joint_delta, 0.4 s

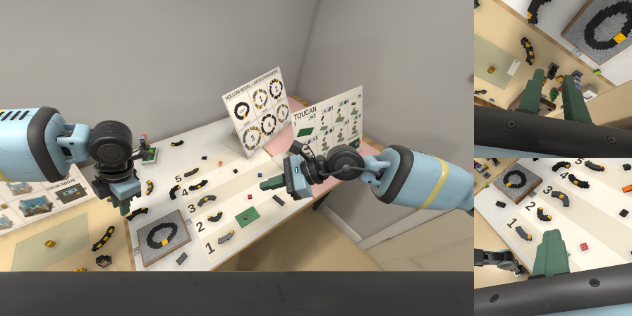R joints 86 55 -85 119 -79 37 -35, 415 -80 170, 7 79 -61, 100 -10 0, 0. L joints 123 54 -118 122 93 -93 30, 355 315 163, -22 30 -93, -59 -80 -12, 25. Torso joints 471. Base. Head 0 48. Camera 149 2 588, 67 0 -74, 0 -100 0

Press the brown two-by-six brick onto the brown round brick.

R499501501499503501496500 L500498500500500500502500 B497520460
